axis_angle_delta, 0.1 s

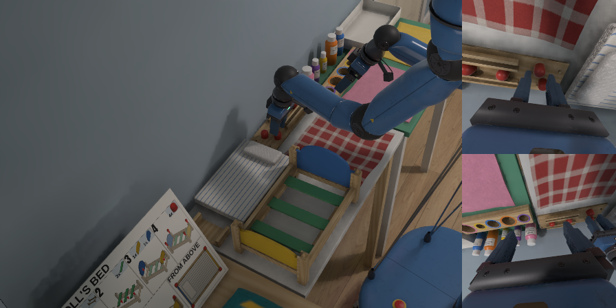R 510 -73 161, 49 9 -87, -17 99 0, 94. L 616 155 54, 17 3 -99, -17 99 0, 32. Base. Camera -254 1136 1312, 52 -46 -72, -72 -68 -9

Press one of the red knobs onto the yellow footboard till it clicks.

right position: 0.0 0.0 0.0
left position: 0.2 0.0 -1.3
base: 0.0 0.0 0.0
